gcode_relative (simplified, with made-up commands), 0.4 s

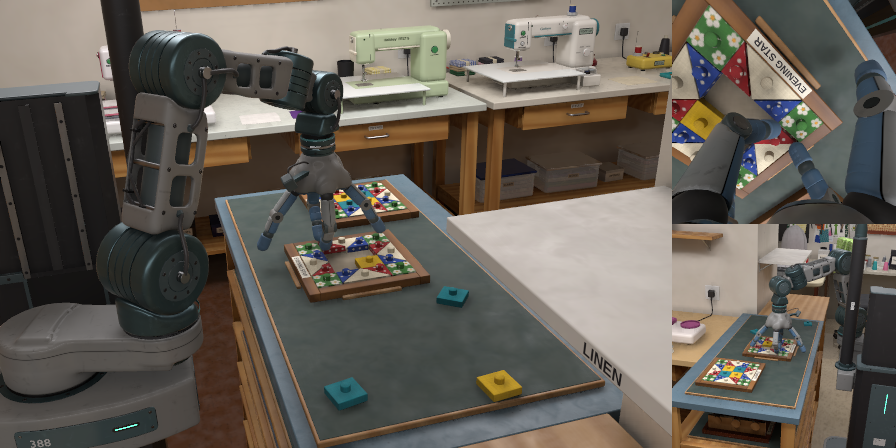R -110 448 48, 0 0 -100, -100 -1 0, 21, tips 0 -18 157, 107 0 151, 0 22 157, -108 0 150. Base. Camera 991 192 547, -89 23 -39, 26 96 -4

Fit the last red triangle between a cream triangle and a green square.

G91 G1 X-3.5 Y-1.4 Z-2.3 A0.0 B0.0 C0.0 S5.6
M100 (thumb) 0.0 -1.3 0.0
M100 (index) 2.2 0.0 -1.6
M100 (ring) -1.3 0.0 -0.5
